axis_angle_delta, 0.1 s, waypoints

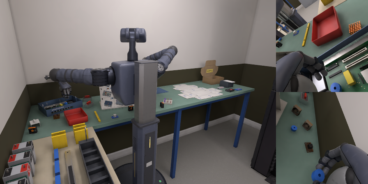R 522 -302 157, 1 0 -100, 55 83 0, 18, tips 15 30 124, 23 64 125, 6 62 125, -10 43 56, -22 42 51. L 524 388 89, 0 0 -100, 94 34 0, 30, tips 16 -24 125, 24 -70 125, 6 -69 126, -10 -40 66, -21 -39 59. Base. Camera -876 536 547, 81 -51 -31, -53 -85 1

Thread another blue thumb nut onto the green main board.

right position: -0.8 -2.3 1.1; rotation: 0.00 0.00 -1.00 4.0; gripper: 0.4; thumb: 0.0 1.0 -0.3; index: -0.1 -0.4 -0.1; middle: 0.0 -0.5 -0.2; ring: 0.0 0.0 0.0; little: 0.0 0.0 0.0
left position: 0.0 0.0 0.0; gripper: 3.1; thumb: 0.1 0.0 -0.1; index: 0.0 -0.1 0.0; middle: 0.0 0.0 0.0; ring: 0.0 -0.1 -0.1; little: 0.0 0.0 0.0
base: 0.0 0.0 0.1
